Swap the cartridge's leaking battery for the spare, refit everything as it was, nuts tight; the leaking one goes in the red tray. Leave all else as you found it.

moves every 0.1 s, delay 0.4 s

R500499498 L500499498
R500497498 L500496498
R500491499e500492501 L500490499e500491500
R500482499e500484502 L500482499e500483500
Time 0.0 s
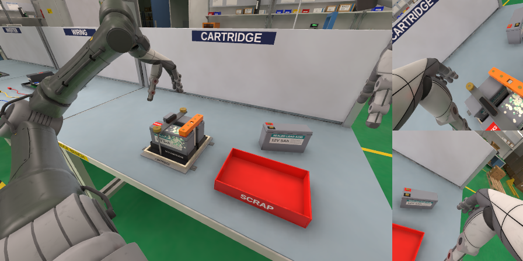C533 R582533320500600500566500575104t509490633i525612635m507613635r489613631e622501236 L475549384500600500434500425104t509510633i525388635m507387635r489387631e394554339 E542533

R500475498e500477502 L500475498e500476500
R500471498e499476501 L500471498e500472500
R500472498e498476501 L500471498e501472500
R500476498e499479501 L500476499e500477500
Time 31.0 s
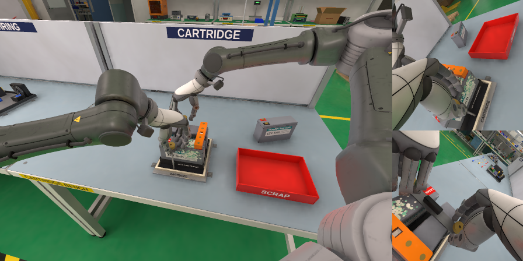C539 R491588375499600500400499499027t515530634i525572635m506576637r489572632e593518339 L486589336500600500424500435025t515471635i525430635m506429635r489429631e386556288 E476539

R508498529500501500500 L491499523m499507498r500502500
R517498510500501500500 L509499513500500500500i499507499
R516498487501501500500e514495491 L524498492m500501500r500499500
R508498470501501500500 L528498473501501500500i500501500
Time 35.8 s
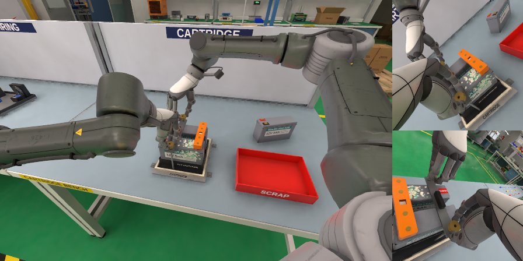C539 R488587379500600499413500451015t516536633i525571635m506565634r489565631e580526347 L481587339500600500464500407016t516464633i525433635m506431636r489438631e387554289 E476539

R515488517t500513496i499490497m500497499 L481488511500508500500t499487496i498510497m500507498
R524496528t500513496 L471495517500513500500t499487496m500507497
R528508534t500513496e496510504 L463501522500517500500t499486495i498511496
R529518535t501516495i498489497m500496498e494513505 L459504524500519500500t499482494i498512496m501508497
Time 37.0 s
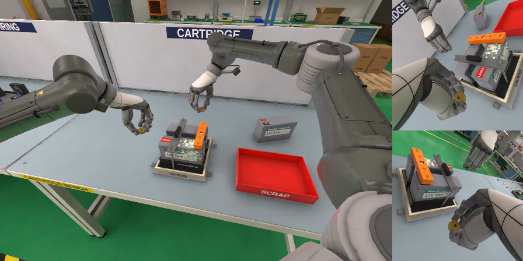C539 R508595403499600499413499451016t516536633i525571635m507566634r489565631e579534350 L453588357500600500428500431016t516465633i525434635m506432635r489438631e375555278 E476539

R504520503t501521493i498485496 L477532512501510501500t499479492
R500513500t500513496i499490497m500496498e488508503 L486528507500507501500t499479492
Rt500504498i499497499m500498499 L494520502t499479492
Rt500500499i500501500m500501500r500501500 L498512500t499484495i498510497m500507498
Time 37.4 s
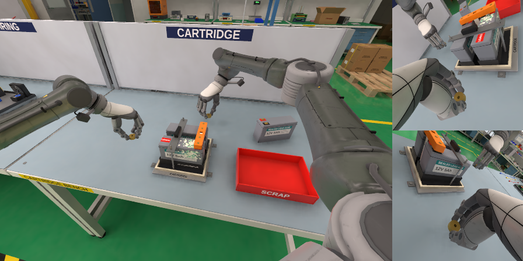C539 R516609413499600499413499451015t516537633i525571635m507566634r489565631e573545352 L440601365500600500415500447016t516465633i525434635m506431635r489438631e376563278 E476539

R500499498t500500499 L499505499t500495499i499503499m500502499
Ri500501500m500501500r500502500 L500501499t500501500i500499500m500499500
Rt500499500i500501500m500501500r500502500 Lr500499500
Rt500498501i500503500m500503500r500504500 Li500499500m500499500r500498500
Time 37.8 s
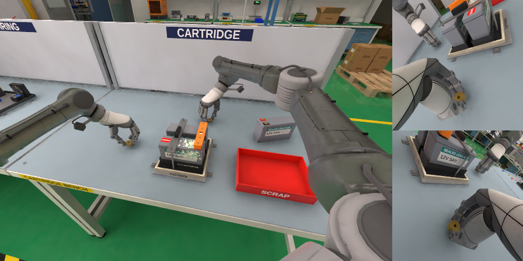C539 R518617415500600499413499451016t516536634i526571635m507566634r489564631e571548353 L432614370500600500409500459016t516465633i526434635m506432635r489438631e379569280 E476539

Rt499491501i500508500m500508500r500509500 Lt500500499i500499500m500499500r500498500
Ri499510500r500510500 Lt500502500i500497500m500497500r500496500
Rt499491500i499506500m500506500 Lt499507500i500492500m500493500r500492500
Rt499494500i499500500 Lt499508501i499492500r500488500
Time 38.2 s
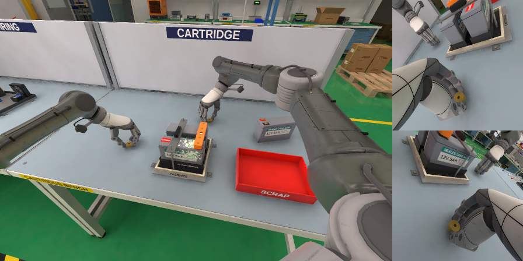C539 R518617415500600499413500451020t516535633i525573635m507568635r489566631e571548353 L432616370500600500409500459019t516467634i526432635m506430636r489437631e379570280 E476539

Rt499495500i500497500 Li499495500m500497500
Rt500498500i500499500
Rt500501500i501497500
Rt500506500i500498500
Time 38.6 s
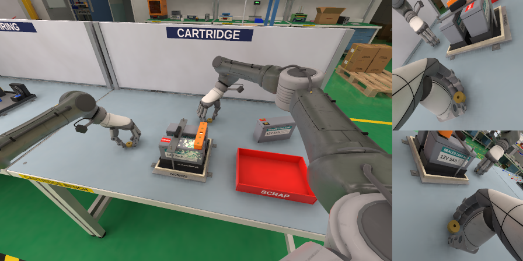C539 R518617415500600499413500451036t515526634i525582635m507575635r489576631e571548353 L432617370500600500409500459026t515469633i526428635m506426636r489432631e379570280 E476539

R500498497t501515498i500493499m499497500
Rt502523494i499488497m499493498
Rt499496501i500500501m500501501
R499499498t498488502i500504501
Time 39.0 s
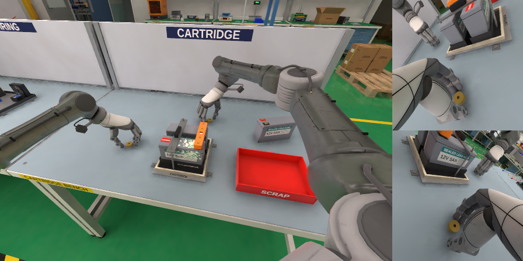C539 R518617415500600499413500451039t514523634i525580635m507577635r489577631e571548353 L432617370500600500409500459036t514475634i525423635m506423636r489423631e379570280 E476539

Rt497485502i500504501
Rt499495501i500501500m500501500
R500493498t500499500
R500485498
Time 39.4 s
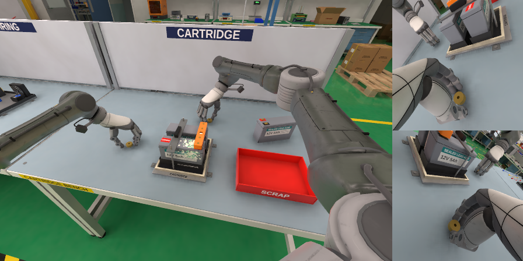C539 R518617415500600499413500451026t516533633i525574635m506574635r489577631e572548353 L432617370500600500409500459036t514475634i525423635m506423636r489423631e379570280 E476539

R497473494500501500500t501504500i500497500m500497500r500497500
R492463486500504500500t501510498i500495499m500497499
R487458478500507500500t500501500i500499500m500499500r500499500e521473491
R483457470501510500500t500501500i500499500m500499500r500499500e526469488
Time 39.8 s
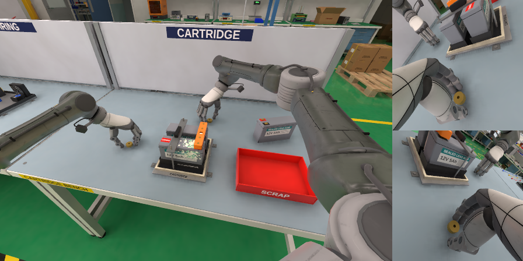C539 R518615415500600499413500451037t514524634i525577635m506577635r489577631e572548353 L432617370500600500409500459036t514475634i525423635m506423636r489423631e379570280 E476539

R481460465500512500500t500508498i500495499m500497499e526470486 Le501498501
R479461463500513501500t500499500i500500501m500499500e523472486
R478464462499513501500i500502501
R477468460499514500500
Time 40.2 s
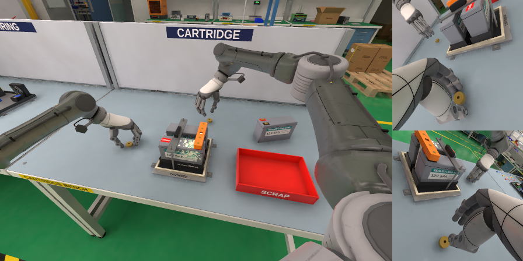C539 R514601409500600500410500457029t515529634i525574635m506574635r489575631e579540350 L432617370500600500409500459036t514475634i525423635m506423636r489423631e379570280 E476539

R475474457500515500500
R473481454500516501500
R472488452500517501500e508479488
R472493452500517501500e502478490
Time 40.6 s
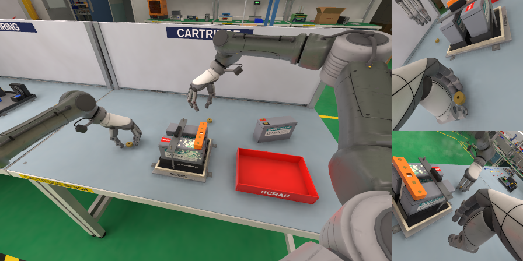C539 R506586394500600500403500475028t515529634i525573636m506573635r489574631e590527344 L432617370500600500409500459036t514475634i525423635m506423636r489423631e379569280 E476539

R473495454500516500500
R476496458499515500500
R481497467499512501500
R487498477500508501500
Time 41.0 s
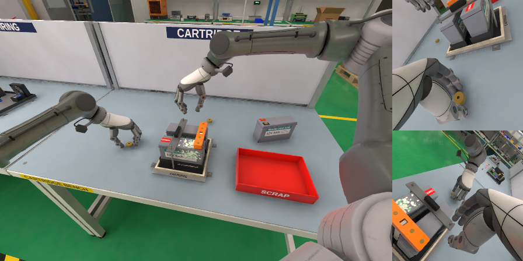C539 R495580376500600500400500498030t515528634i525574636m506573635r489574631e596518338 L432617370500600500409500459036t514475634i525423635m506423636r489423631e379569280 E476539

R493498486500504501500
R497499493
hold
hold
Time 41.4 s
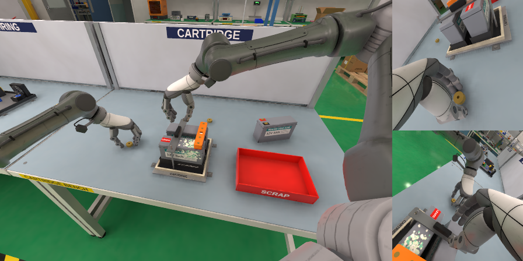C539 R486578361500600500401500516030t515528634i525574636m506573635r489574631e595511335 L432617370500600500409500459036t514475634i525423635m506423636r489423631e379569280 E476539

R499499499500501500500
hold
hold
hold
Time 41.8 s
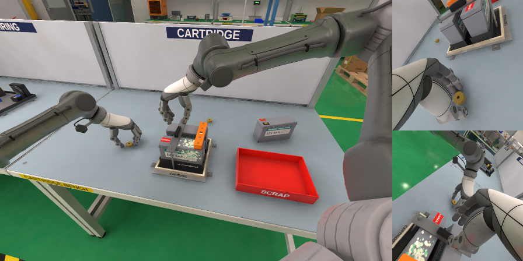C539 R485578359500600500402500519030t515528634i525574636m506573635r489574631e594510335 L432617370500600500409500459036t514475634i525423635m506423636r489423631e379569280 E476539

R500507498
R499516498
R499522498e494508507
R499523499500499500500i500496499m500499500r500498500e494508507
R500518499t501504500i500493499m500496500r500495500
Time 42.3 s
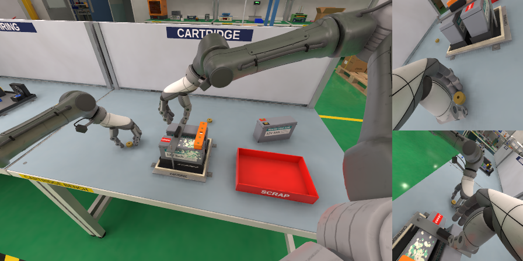C539 R485578359500600500402500519030t515528634i525574636m506573635r489574631e594510335 L432617370500600500409500459036t514475634i525423635m506423636r489423631e379569280 E476539

R500511498t501504501i500494500r500495500
R500505498i500496500m500495500r500495500
Rt501503500i500496500m500495500r500495500
Rt501505500i500495500m500495500r500495500
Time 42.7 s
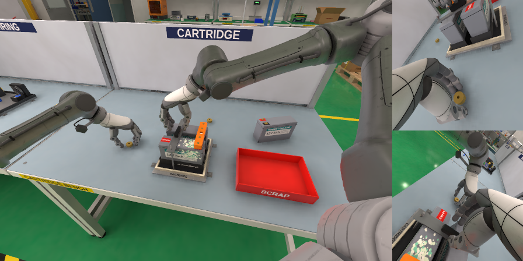C539 R484586358500600500402500519029t515528634i525573636m506573635r489573631e593513337 L432617370500600500409500459036t514475634i525423635m506423636r489423631e379569280 E476539

R500499499t501505500i500495500m500495500r500495500
Rt501504500i500496500m500495500r500496500
Rt500504499i500498499m500499500r500496500
Rt501513495i499493497m500498498r500497499
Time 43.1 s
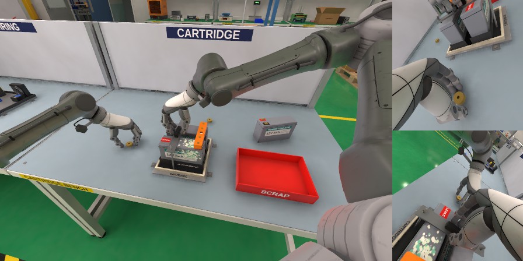C539 R484589358500600500402500519019t515532634i525566635m506567635r489567631e593514338 L432616370500600500409500459036t514475634i525423635m506423636r489423631e379569280 E476539

R500499499t502522492i498488495m500496497r500496498
R500495499t502525490i498487495m500494497r500495498
R500490498t502524491i498486495r500496498
R500487498t502523491
R500486498t502523491 L500499498
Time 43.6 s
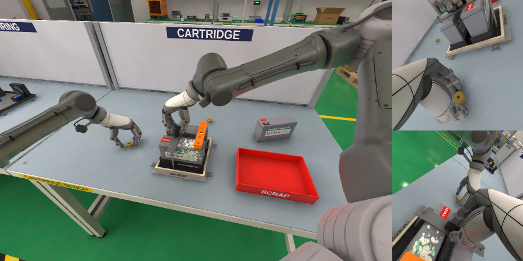C539 R484589358500600500402500519011t516536634i525562635m507563635r489562632e593514338 L432617370500600500409500459036t514475634i525423635m506423636r489423631e379569280 E476539

R500486498t502524491
R500486499t502524491
R499490499t502524491
R499495499t502523491
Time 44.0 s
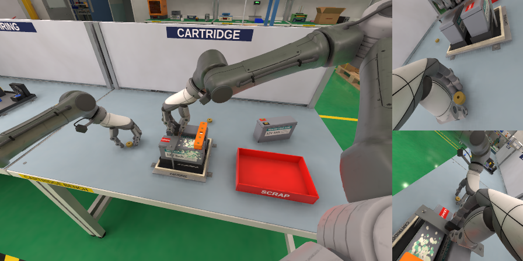C539 R484587358500600500402500519009t516537634i525562635m507562634r489562631e593513337 L432617370500600500409500459036t514475634i525423635m506423636r489423631e379569280 E476539

Rt502523491
Rt502523491
Rt502523491
Rt502523491i497486494
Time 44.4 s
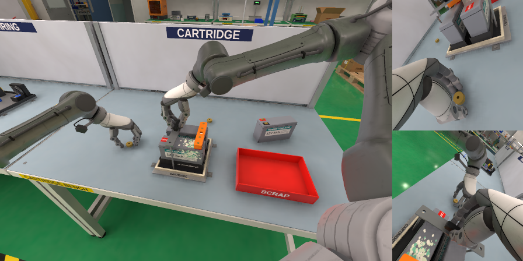C539 R484582359500600500402500519009t516537634i525562635m507562634r489562631e594511336 L432617370500600500409500459036t514475634i525423635m506423636r489423631e379569280 E476539

R501498499t502523491 L500498499
R504495502t502523491 L500490499
R508493506t502523491r500497499 L501480498t500501500i500498500m500498500r500498500
R519494516t502523491 L508468497501502500500t499504500i500496500m500496500r500496500
R530496526t502523491e515503492 L516460495500504500500
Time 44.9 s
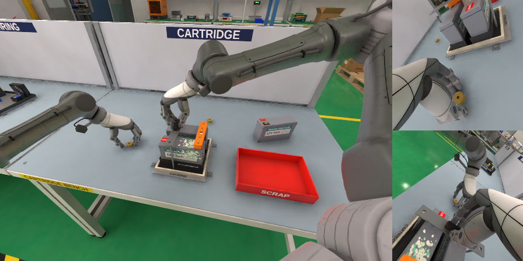C539 R484582358500600500402500519009t516537634i525562635m507562634r489562631e594511336 L432617370500600500409500459036t514475634i525423635m506423636r489423631e379569280 E476539

R539498534t502523491e518506491 L527457493500507500500
R542499537t502523491e516508493 L534459492500508500500
R543499539500499499500t501523491e514510495 L538461491500509500500
R543498539t501523491e511511497 L538462491500509500500
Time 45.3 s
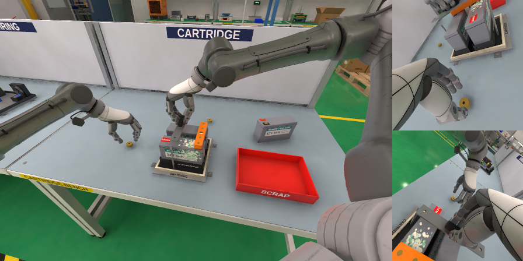C539 R490580363500600500402500519009t516537634i524562635m507562634r489562631e597512335 L434608370500600501408500461041t514478634i525421635m506420636r488420631e379565280 E476539

R543498538t501523491e508510498 L541466490500510500500
R543501538t501523491e505509500 L544471489500511499500
R541508537t501523491e502510503 L548479488499512499500
R539517535501499500500t501523491e499513507 L550485488499512500500
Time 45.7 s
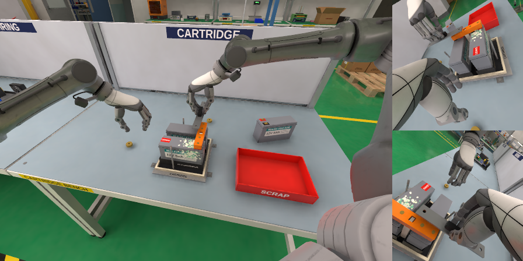C539 R507580379500600499402500518009t516537634i524562635m507562634r489562631e604514331 L447591367499600501404500471044t514479634i525419635m506419636r488419631e382557285 E476539

R533530530t501523491 L551492487500512500500
R528540525t501523491 L551495487500513499500
R523547520500500499500t501523491 L552496487500513499500
R520548517t501523491 L551496488500512500500e538495517
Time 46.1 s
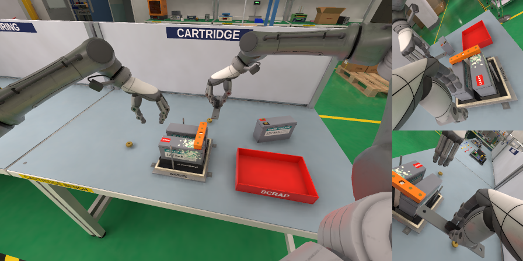C539 R522582393500600499402500518009t516537634i524562635m507562634r489562631e608518330 L463581363500600501401500485044t514479634i525419635m506419636r488419631e391551292 E476539

R514544512t501523491m499495498e491520512 L548497488500511500500e537494515
R509537507t501523491e491515510 L542496489500510499500
R503524502t501523491e493513509 L531497491500508499500
R501515499t500518494i499489496m500496499e496510505 L519498493501505499500
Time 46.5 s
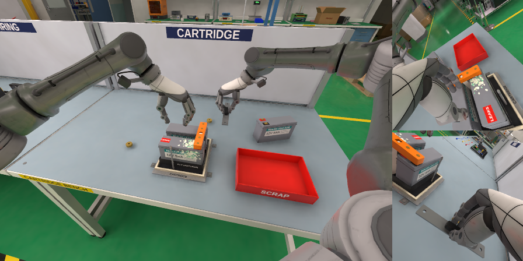C539 R535600406499600499401500517009t516537634i524562635m507562634r489562631e607526333 L487579358500600500400500505044t514479634i525419635m506419636r488419631e404549299 E476539

R499506499t500506499i500496499m500499500r500499500 L510498496501503500500
Rt500499500i500501500m500501500r500501500
L500499498500500500500
Ri499501500m500501500r500501500
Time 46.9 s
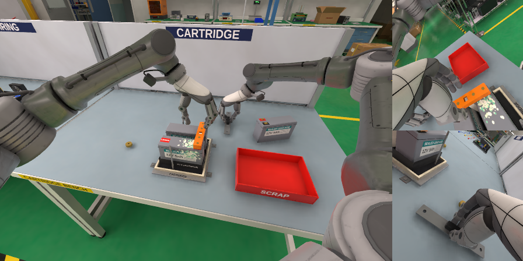C539 R539614409500600499401500517009t516537634i524562635m506562635r489562631e605533336 L503578355500600500402500518044t514479634i525419635m506419636r488419631e416547304 E476539

Rt500500499i500501500m500501500r500501500
R500497498t500498500i500503500m500503500r500503500
R500491498t499494500i500508500m500507500r500509500
R499482498t499492500i500509500m500508500r500510500
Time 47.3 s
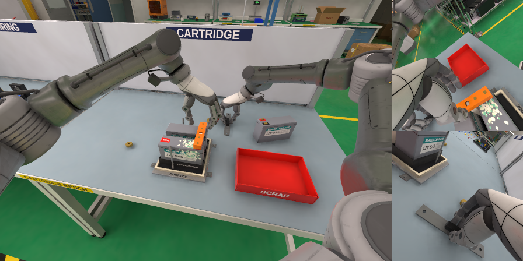C539 R539616409500600500401500517013t516535634i524563636m506563635r489563631e604534337 L505578354500600500402500519044t514479634i525419635m506419636r488419631e418547304 E476539

R499472499t499495500m500506500
R499466499i501503500
R500470499m500502500r500501500
R499479498
R499489498 L500499499
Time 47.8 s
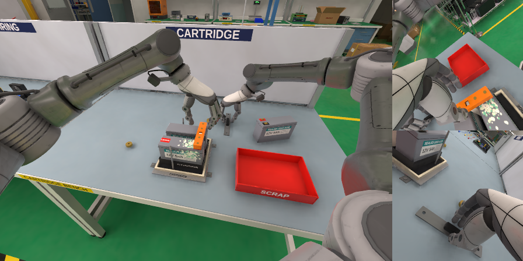C539 R539613409500600500401500517025t515530634i524571636m506570635r489571631e605533336 L505578354500600500402500519044t514479634i525419635m506419636r488419631e418547304 E476539

R499495499
hold
hold
hold
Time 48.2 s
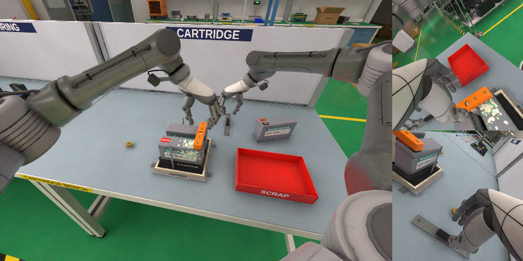C539 R539602409500600500401500517030t515527634i525574636m506573635r489574631e606529334 L505578354500600500402500519044t514479634i525419635m506419636r488419631e418547305 E476539

L499507498
L500516498
L500522498
L499522499t500497500i500501500m500502500r500502500
R500498498 L499517498t501494500i500505500m500506500r500505500
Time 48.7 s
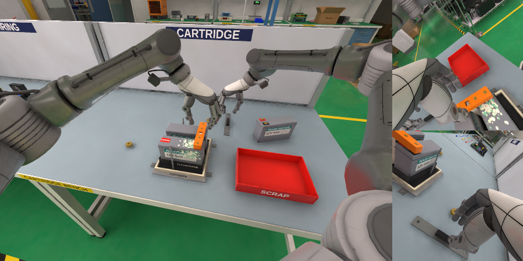C539 R539601409500600500401500517030t515527634i525574636m506574635r489574631e606529334 L505578354500600500402500519044t514479634i525419635m506419636r488419631e419547304 E476539

L500512498t501491500i500508500m500509500r500508500
Lt502490500i500510500m500510500r500510500
L500501499500499500500t502490500i500511500m500506499r500511500
L499499499t500497500i500505500m500506500r500505500
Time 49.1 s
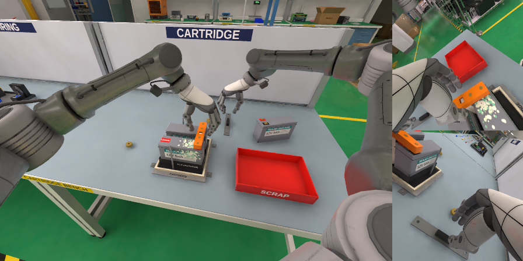C539 R539601409500600500401500517030t515527634i525574636m506574635r489574631e606529334 L505586354500600500402500519043t514479634i525420635m506420636r488419631e418552304 E476539

Lt501491497i499505498m500504498
Lt504466486i497518493m500511496r500506498
Lt508448470i496529486m500517492r500509497
Lt509444463i496533483m499519491r500511496
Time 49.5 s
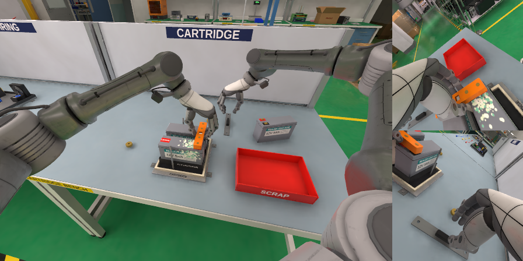C539 R539601409500600500401500517030t515527634i525574636m506574635r489574631e606529334 L505589354500600500402500519023t515469634i525430636m506430636r489430632e418554304 E476539

Lt509444463i495535483m499521491
Lt509445464i494534483
Lt508447467i495532484m499520491
L499497498500500500500t507451472i496529487m498518492r500509497
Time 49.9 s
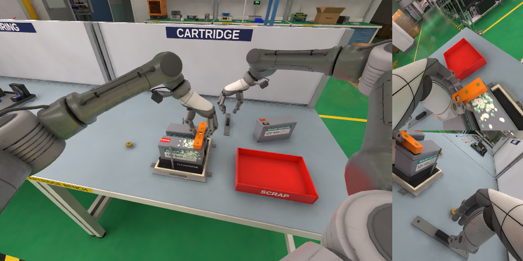C539 R539601409500600500401500517030t515527634i525574636m506574635r489574631e606529334 L505589355500600500402500519019t516467634i527432635m507431635r488431632e417554304 E476539

L499496498t506457478i497526489m499516493
L499494498t505461482i496523491m499514494r501508497
L499491498t504465484i494521492m499513495r501507498
L499489498t504468487i493518493m499511495r500506498
L499487498t503470489i497518494m500511496
L500489499t504467486i498521492m500512495
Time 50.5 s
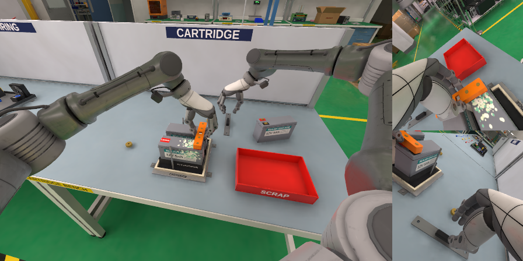C539 R539601409500600500401500517030t515527634i525574636m506574635r489574631e606529334 L505589354500600500402500519019t516467634i528432635m507431636r488431632e417554304 E476539

L500487500t504463483i498523491m500513495
R499499499 L500482499t505461482
L499477498t505459480i497524490m500514494r500506498e504485501
Re495499503 L499475498t505459480e503483502
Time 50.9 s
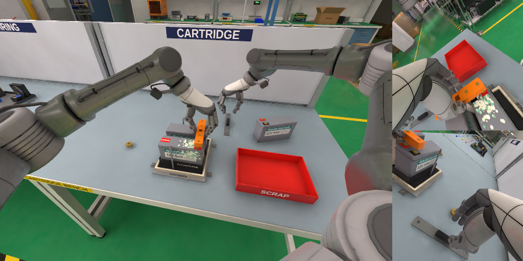C539 R539600409500600500401500517030t515527634i525574636m506574635r489574631e607529334 L505586354500600500402500519020t516467634i524431635m506431636r488432631e418552304 E476539

L499478498t505459480
L500486498t505459480
Lt505460481m500513494
L500498499t505461482i495523491
